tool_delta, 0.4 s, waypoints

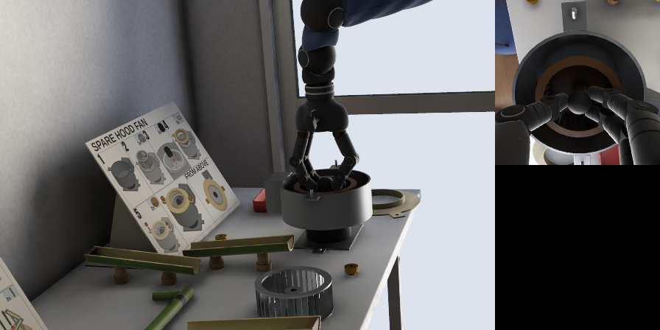R 121 488 1660, 0 100 0, -90 0 43, 24, tips 0 -24 176, 15 24 177, -15 22 177. Base. Camera 1412, -2 26 97, 100 9 0

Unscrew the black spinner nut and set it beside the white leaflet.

R497501499500499414485t500517493i500484495m500487495 B500500500
